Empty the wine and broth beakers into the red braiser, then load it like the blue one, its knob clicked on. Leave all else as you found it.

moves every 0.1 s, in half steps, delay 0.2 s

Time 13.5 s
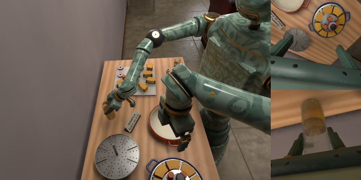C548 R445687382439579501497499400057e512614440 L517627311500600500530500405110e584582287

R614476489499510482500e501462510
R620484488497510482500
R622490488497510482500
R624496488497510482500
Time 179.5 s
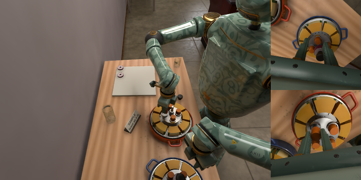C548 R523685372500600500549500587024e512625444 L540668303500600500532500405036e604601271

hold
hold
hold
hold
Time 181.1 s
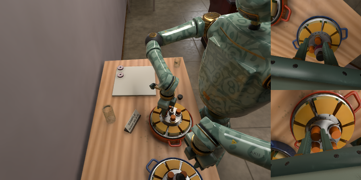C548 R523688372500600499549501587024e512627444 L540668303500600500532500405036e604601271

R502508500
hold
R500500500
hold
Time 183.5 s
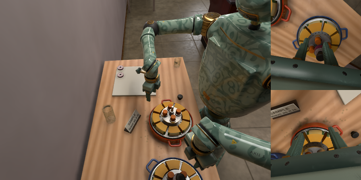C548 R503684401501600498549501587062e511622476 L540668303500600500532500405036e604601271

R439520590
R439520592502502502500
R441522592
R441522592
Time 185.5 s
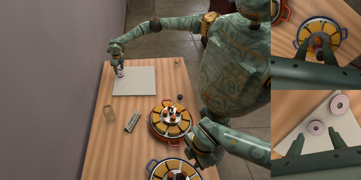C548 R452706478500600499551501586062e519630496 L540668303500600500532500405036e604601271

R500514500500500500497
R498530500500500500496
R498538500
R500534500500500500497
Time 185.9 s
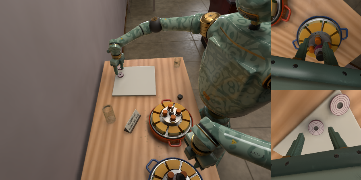C548 R452707478499600499551501586059e519631496 L540668303500600500532500405036e604601271

R500526500
R502518500500500502497
hold
R500500502500500500497
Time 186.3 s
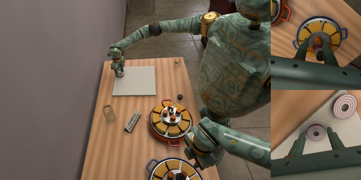C548 R452715478500600499551501586052e519635492 L540668303500600500532500405036e604601271

hold
R500500500500500500497
hold
R502500500500500500497
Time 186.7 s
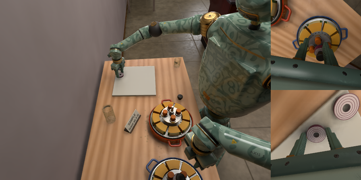C548 R452716478499600499551501586049e519635492 L540668303500600500532500405036e604601271

hold
hold
R502478500
R507456493
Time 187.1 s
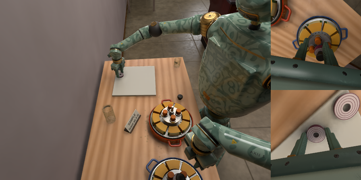C548 R452716478499600499551501586046e519635492 L540668303500600500532500405036e604601271

R522444472500502500500
R541448449500504500500
R554452431500504500500
R561456420500504500500
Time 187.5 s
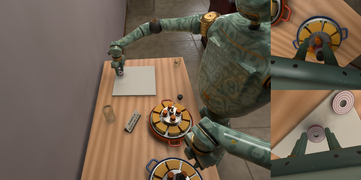C548 R455707474499600499551501586045e521629499 L540668303500600500532500405036e604601271

R565462418500506498500
R566464415500506498500
R566464413500506498500
R568466413
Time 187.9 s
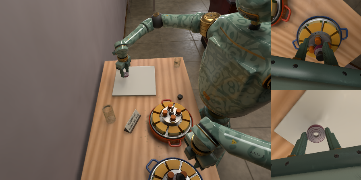C548 R465699460499600499554501584045e522626503 L540668303500600500532500405036e604601271

R568466413500504498500e487482482
R566466413500506500500
R566466413
R566466413498504498500
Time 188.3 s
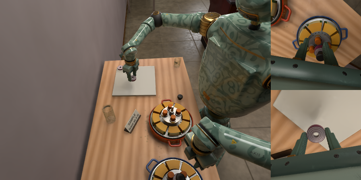C548 R479692442499600500557501582045e521623500 L540668303500600500532500405036e604601271

R564466416498506498500
R566468415500506498500
R566468415500504498500
R566468413500504500500
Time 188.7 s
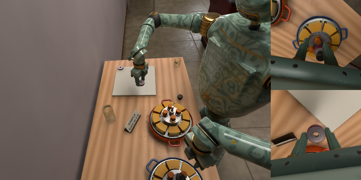C548 R493685424499600499560501580045e516621493 L540668303500600500532500405036e604601271

R564468416500504500500
R564468416500504500500
R566468415498504498500
R566470413498506498500
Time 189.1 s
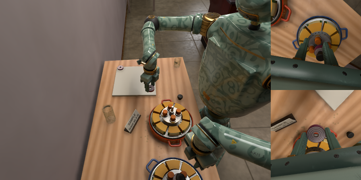C548 R506679406499600500563501578045e511620478 L540668303500600500532500405036e604601271

R566472415
R566474415500504500500
R561482422500504500500
R552494432500504500500
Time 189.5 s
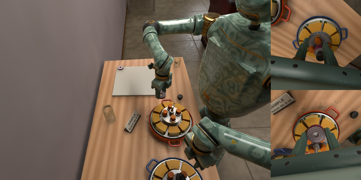C548 R522672386500600499566501575045e510618455 L540668303500600500532500405036e604601271

R534512457
R517526479498502500500
R505522495
R502508500
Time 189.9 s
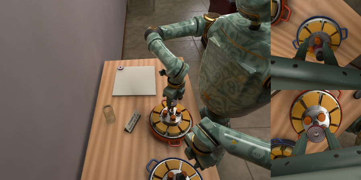C548 R531671373500600500567500574045e511618444 L540668303500600500532500405036e604601271

hold
hold
hold
R498504502500500498500
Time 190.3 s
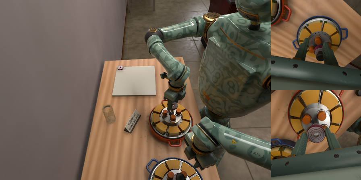C548 R532674373500600499568501573045e512620443 L540668303500600500532500405036e604601271

R498508502
R500508500
R500508500
R500510500
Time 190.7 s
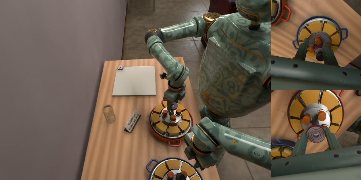C548 R531675373501600499568500573045e512621443 L540668303500600500532500405036e604601271

R500510500
hold
hold
hold
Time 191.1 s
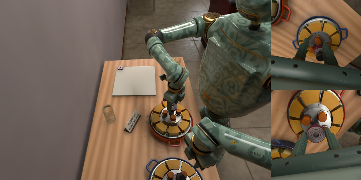C548 R531677373500600499568500573045e512622443 L540668303500600500532500405036e604601271

R502514502
R500528502
R500530502
R500522500
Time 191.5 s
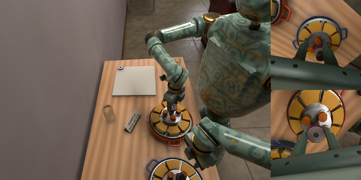C548 R531678373501600499568500573045e512623443 L540668303500600500532500405036e604601271

R502518500
R502514502
hold
hold
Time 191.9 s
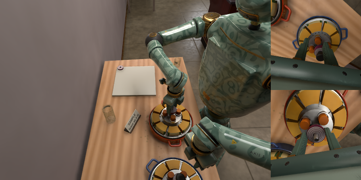C548 R531684373501600499568500573045e512627443 L540668303500600500532500405036e604601271

R500500500500500500513
R500498500
hold
R500492502
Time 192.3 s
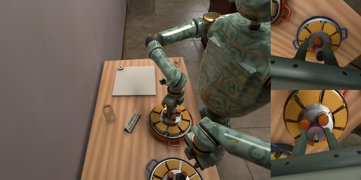C548 R531684373500600499568500573056e512627443 L540668303500600500532500405036e604601271

R501478504500502500500
R495466509500506500500
R482468529498512498500
R468480553498520498500
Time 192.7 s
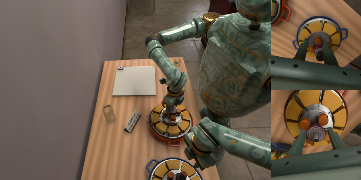C548 R531682373500600499568500573059e512626443 L540668303500600500532500405036e604601271

R455494576497526496500
R446504587497530496504
R445512591495534497500
R443514591495534497500
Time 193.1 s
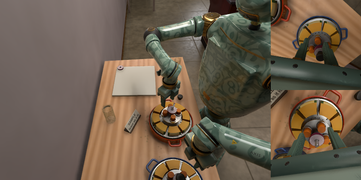C548 R524678385502600497579501561059e510625461 L540668303500600500532500405036e604601271

R443516589496532499500
R443518589498532498500
R445518589498532498500
R443518589496534499500
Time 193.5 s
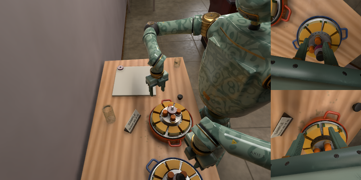C548 R513681402503600493590501543063e512627478 L540668303500600500532500405036e604601271

R443518591496534499500
R445518589496532499500
R445518589496532501500
R443520589496532501500
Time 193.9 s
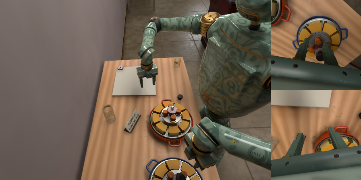C548 R499685423502599489599500517063e521630500 L540668303500600500532500405036e604601271

R443520589496532501500
R442520587494532501500
R443520589494534501500
R443520589496534501500
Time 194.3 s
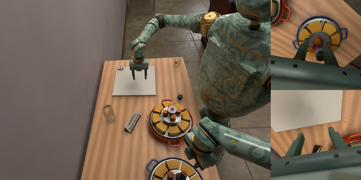C548 R487690442499599485600500494063e529630511 L540668303500600500532500405036e604601271

R441520590496534503500
R441520590496532503500
R443520589496532503500
R443520589496532503500e507498507
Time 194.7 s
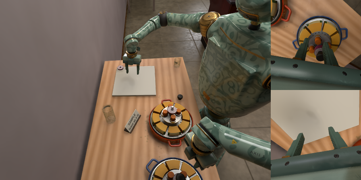C548 R476693459495598482596500472063e533630516 L540668303500600500532500405036e604601271

R443522589496534503500
R441524590497534505500
R442526587497532505500
R444526583497530505500
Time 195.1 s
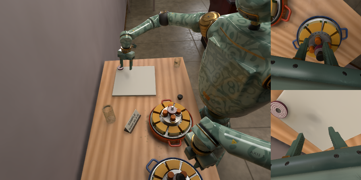C548 R464698478490598481587499450063e535631517 L540668303500600500532500405036e604601271

R453526568499526504500
R467524551500522502500
R482516527500512502500
hold
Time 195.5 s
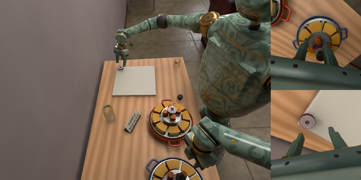C548 R453704495483597481574499432063e532634513 L540668303500600500532500405036e604601271

hold
hold
hold
hold
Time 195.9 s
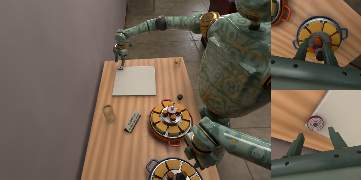C548 R450706499482597482570500429063e531635511 L540668303500600500532500405036e604601271

R502514502500500500497
R504530501500500500496
R504538501
R502534500500500500497
